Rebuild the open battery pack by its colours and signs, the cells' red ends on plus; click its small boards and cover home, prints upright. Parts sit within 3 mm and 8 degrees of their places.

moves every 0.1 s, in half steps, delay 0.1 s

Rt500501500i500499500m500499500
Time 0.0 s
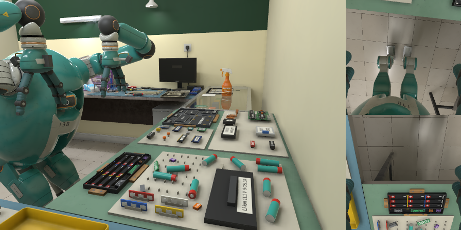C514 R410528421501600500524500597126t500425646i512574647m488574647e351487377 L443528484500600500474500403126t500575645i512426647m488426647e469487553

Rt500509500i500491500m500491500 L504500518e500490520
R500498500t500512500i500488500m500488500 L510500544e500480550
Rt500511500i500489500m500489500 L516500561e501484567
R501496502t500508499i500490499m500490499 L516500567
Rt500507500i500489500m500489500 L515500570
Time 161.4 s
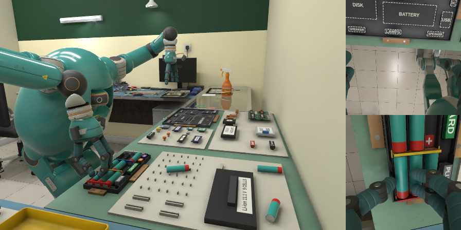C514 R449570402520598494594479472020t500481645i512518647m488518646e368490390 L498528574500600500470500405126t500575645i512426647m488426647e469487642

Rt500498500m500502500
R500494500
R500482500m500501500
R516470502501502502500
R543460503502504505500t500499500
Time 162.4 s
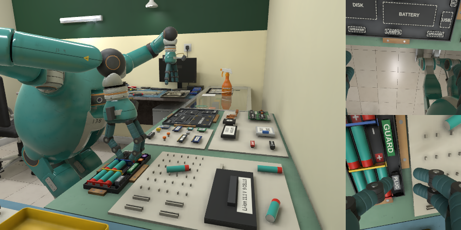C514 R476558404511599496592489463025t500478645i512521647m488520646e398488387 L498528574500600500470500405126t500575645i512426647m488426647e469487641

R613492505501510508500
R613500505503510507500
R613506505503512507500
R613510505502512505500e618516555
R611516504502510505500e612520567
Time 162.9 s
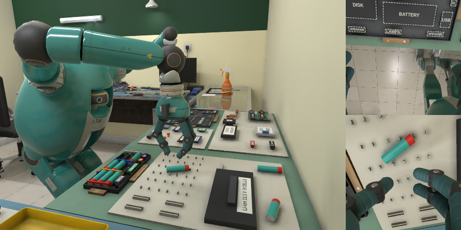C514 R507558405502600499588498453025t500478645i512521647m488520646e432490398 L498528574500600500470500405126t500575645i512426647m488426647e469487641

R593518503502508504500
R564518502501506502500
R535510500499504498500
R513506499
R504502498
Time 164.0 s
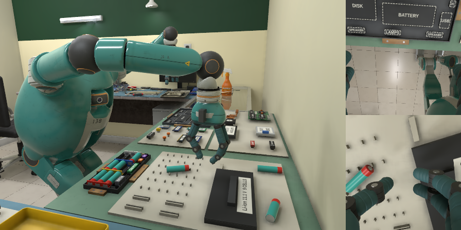C514 R524561403501600500586499449025t500478645i512521647m488520646e451495405 L500528572501600499470500405126t500575645i512426647m488426647e472487638

B537473500
B542469500
B544468500
B544468501
B541470501
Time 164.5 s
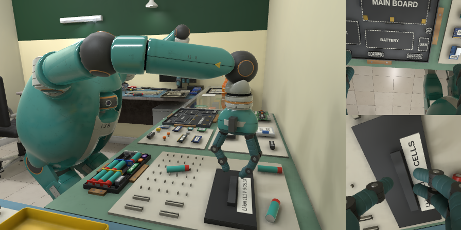C514 R540562381500600500586500449025t500478645i512521647m488520646e468495382 L516528550500600500470500405126t500575645i512426647m488426647e488487615

B536474500
B529479500
B520485500
B510493500
hold
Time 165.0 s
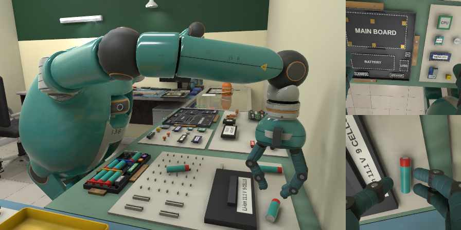C514 R553562365500600500586500449025t500478645i512521647m488520646e479495368 L529528534500600500470500404126t500575645i512426647m488426647e499488601

hold
hold
hold
hold
hold
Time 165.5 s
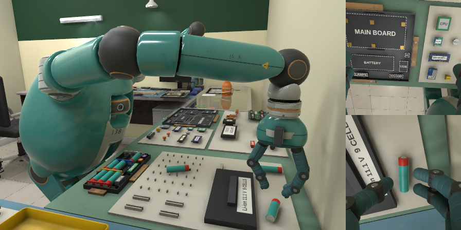C514 R553562365500600500586500449025t500478645i512521647m488520646e478495369 L529528535500600500470500404126t500575645i512426647m488426647e499487602

hold
R495514493500502500500
R493530488500506500500
R495538489
R498538495
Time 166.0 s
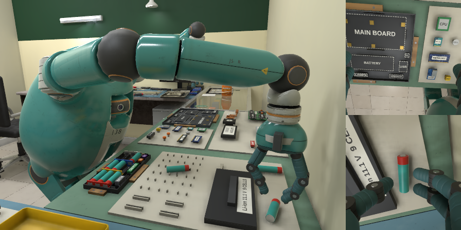C514 R552566364500600500585500447025t500478645i512521647m488520646e478498367 L529528535500600500470500404126t500575645i512426647m488426647e499487602

R499532498
R500522500
R500510500
hold
hold
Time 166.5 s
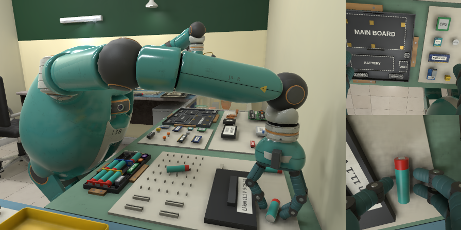C514 R551572363500600500585500447025t500478645i512521647m488520646e478500367 L529528535500600500470500404126t500575645i512426647m488426647e499487602

hold
hold
R498500501
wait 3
Rt500504500i500495500m500495500
hold
Rt500504500i500495500
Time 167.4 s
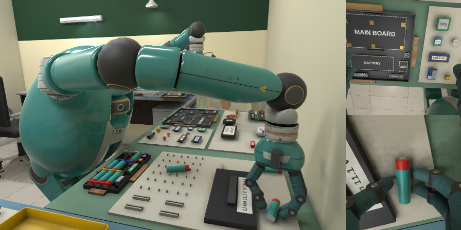C514 R551572364500600500585500447022t500480645i512519647m488519647e478500367 L529528535500600500470500404126t500575645i512426647m488426647e499487602

Rt500504500i500495500m500495500
Rt500504500i500495500m500495500
Rt500499500i500495500m500495500
Rt500503499i500498499m500498499
Rt500508497i500495498m500495498
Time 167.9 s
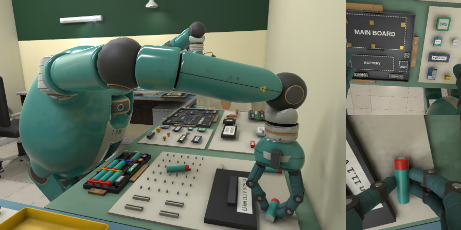C514 R551572364500600500585500447015t500482646i512514647m488514647e478500367 L529528535500600500470500404126t500575645i512426647m488426647e499487602

Rt500514494i500492496m500493496
Rm500492496
R501498502t500513495i500490496m500491496
R501490502
R500478500
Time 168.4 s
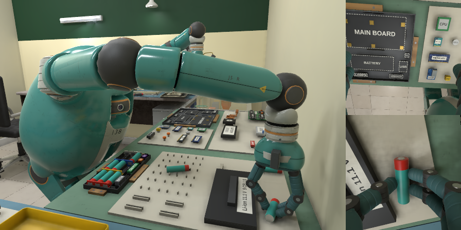C514 R551572364500600500585500447012t500484645i512513646m488513646e478500367 L529528535500600500470500404126t500575645i512426647m488426647e499487602

R499470498
R495466509503486501500
R487466525503460503500
R479470542502436505500e492474497
R471474554501420506500
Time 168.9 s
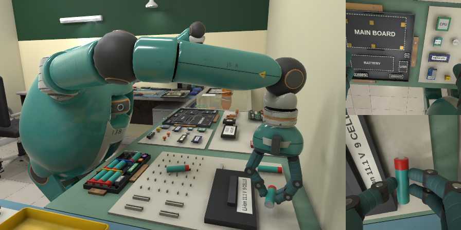C514 R549563367499600501594501465012t500484645i512513646m488513646e476495366 L529528535500600500470500404126t500575645i512426647m488426647e499488602

R468478562501414506500
R467482565501412506500
R465488565499412507500e493486499
R465490565498410505500e496482502
R465492565498412505500e496486502
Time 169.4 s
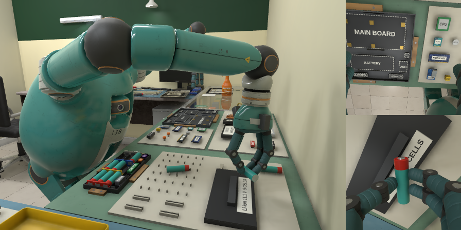C514 R540559385494600496589507546012t500484645i512513646m488513646e473491365 L529528535500600500470500404126t500575645i512426647m488426647e499488602

R465494565498412505500e499490503
R464498566496412506500e502494504
R464498568495412504500e505494507
R464500568497412503500e505494507
R464502566496412502500e506492508
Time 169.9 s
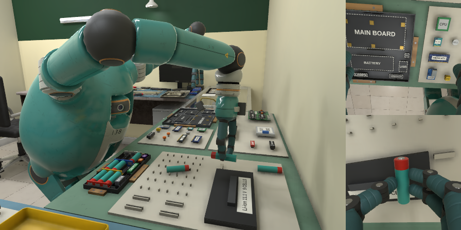C514 R531558403497599488524513596012t500484645i512513646m488513646e474488366 L529528535500600500470500404126t500575645i512426647m488426647e499488602

R464504566496412500500e506492508
R464506566496412500500e508496509
R464506566496412500500e508496508
R463508564497412499500e508498508
R465512564497414497500e510502509
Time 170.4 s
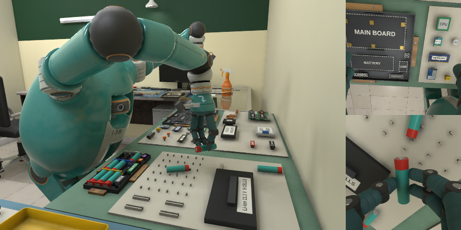C514 R521559422510598485444518581012t500484645i512513646m488513646e476487369 L529528535500600500470500404126t500575645i512426647m488426647e499487602

R466514561497416497500e513508510
R472514551499428498500e510508507
R480512535502448499500e504504505
R489508520502470499500e502506499
R495502509500488500500e502504499
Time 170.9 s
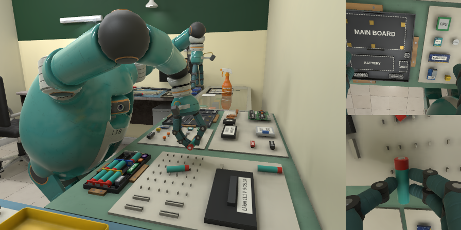C514 R514562435520598494407521531012t500484645i512514646m488513646e478489371 L529528535500600500470500404126t500575645i512426647m488426647e499487602

Re502498504
hold
hold
hold
hold
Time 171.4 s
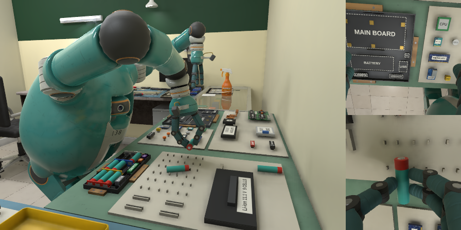C514 R513562436520598494406521528012t500484645i512513646m488513646e479488371 L529528535500600500470500404126t500575645i512426647m488426647e499488602

B499500500
B493498500
B481494500
B467489500
B455486501
